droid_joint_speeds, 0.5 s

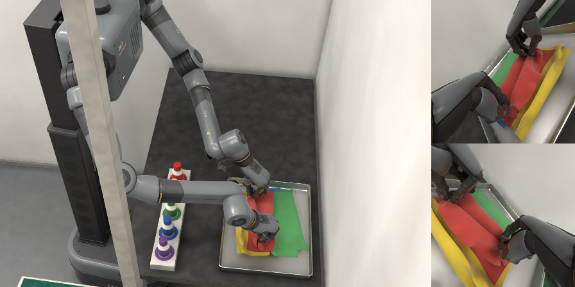R joints 26 43 -40 74 58 -38 -10, 627 -281 41, -1 -1 -100, 87 49 -1, 0, tips 22 47 120, 25 60 124, 6 42 122, -14 43 56. L joints 40 1 -66 58 5 -53 63, 576 -124 42, -2 0 -100, -97 25 2, 0, tips 17 -35 123, 24 -48 124, 6 -47 121, -14 -43 56. Torso joints 795. Base. Camera 650 -1233 1492, -13 66 -74, 98 22 2

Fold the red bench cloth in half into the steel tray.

[-0.03, 0.04, 0.01, 0.08, -0.02, -0.05, 0.05, 1.00, 0.000, 0.000, 0.000, 0.000, 0.000, 0.000, 0.000, 0.000, 0.000, 0.000, 0.000, 0.000, 0.00, 0.00, 0.00, 0.00, 0.00, 0.00, 0.00, 1.00, 0.000, 0.000, 0.000, 0.000, 0.000, 0.000, 0.000, 0.000, 0.000, 0.000, 0.000, 0.000, 0.000, 0.000, 0.000, 0.000]
